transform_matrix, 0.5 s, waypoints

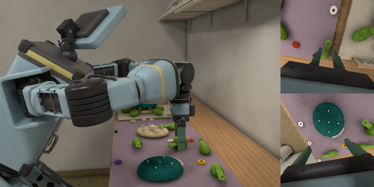R 528 -342 138, 0 -1 -100, 13 99 -1, 110. L 631 268 68, -1 -1 -100, 7 100 -1, 34. Base. Camera 353 -1102 440, 7 98 -19, 100 -8 -3
right matrix: -0.991 0.135 0.004 0.528 0.135 0.991 -0.011 -0.342 -0.005 -0.010 -1.000 0.138; gripper: 0.110
left matrix: -0.998 0.069 -0.010 0.631 0.069 0.998 -0.007 0.268 0.009 -0.007 -1.000 0.068; gripper: 0.034
base: 0.000 0.000 0.000

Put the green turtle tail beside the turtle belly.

right matrix: -0.991 0.135 0.004 0.528 0.135 0.991 -0.011 -0.342 -0.005 -0.010 -1.000 0.137
left matrix: -0.997 0.073 -0.006 0.631 0.074 0.997 -0.010 0.268 0.005 -0.010 -1.000 0.047; gripper: 0.000
